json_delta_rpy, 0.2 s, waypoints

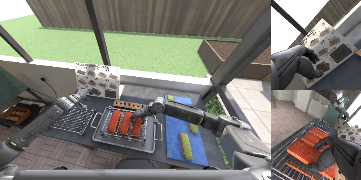R 356 -12 124, -23 10 -97, 19 98 5, 42, tips 13 10 105, 20 65 105, 5 65 106, -8 36 47, -18 35 43. L 529 331 178, 39 -1 -92, -91 14 -39, 27, tips 13 -19 105, 20 -59 105, 6 -59 105, -8 -34 56, -18 -33 50. Base. Head 0 49. Camera 132 1 701, 66 0 -75, 0 -100 0

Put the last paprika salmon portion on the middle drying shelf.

{"right": {"position": {"x": 0.3, "y": -0.4, "z": -13.7}, "rotation": {"roll": 0.1, "pitch": 0.2, "yaw": -0.7}, "grip": 0.35, "thumb": {"thumb_x": 1.1, "thumb_y": 15.4, "thumb_z": -2.0}, "index": {"index_x": -1.0, "index_y": -7.6, "index_z": -0.9}, "middle": {"middle_x": -0.8, "middle_y": -7.6, "middle_z": -2.7}, "ring": {"ring_x": -0.2, "ring_y": -0.7, "ring_z": 0.4}, "little": {"little_x": 0.6, "little_y": -0.9, "little_z": 0.7}}, "left": {"position": {"x": 0.2, "y": 0.6, "z": -0.3}, "thumb": {"thumb_x": -0.8, "thumb_y": 0.6, "thumb_z": 0.0}, "middle": {"middle_x": 0.2, "middle_y": -0.5, "middle_z": 0.1}, "ring": {"ring_x": -0.1, "ring_y": 0.0, "ring_z": -0.6}, "little": {"little_x": 0.2, "little_y": 0.1, "little_z": 0.0}}, "base": {"forward": 0.2, "left": -0.5, "turn_left": 0.0}}
